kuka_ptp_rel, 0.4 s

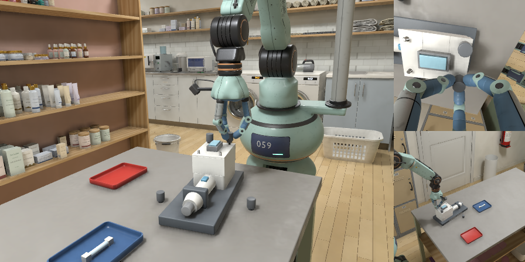R joints 1 17 113 0 42 -167, 424 -5 937, 0 0 -100, -97 24 0, 14, tips 0 -16 145, 13 7 145, -13 7 145. Torso joints 256. Base. Camera 1120 284 1145, -84 -47 -26, -48 88 -3

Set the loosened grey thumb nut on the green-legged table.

PTP_REL {A1 0.78, A2 -2.70, A3 -0.51, A4 0.15, A5 3.24, A6 8.19}
GRIP(0.2)
SET_thumb({thumb_x 0.0, thumb_y -1.0, thumb_z 0.5})
SET_index({index_x 1.5, index_y 0.5, index_z 1.0})
SET_middle({middle_x -1.0, middle_y 1.0, middle_z 1.0})
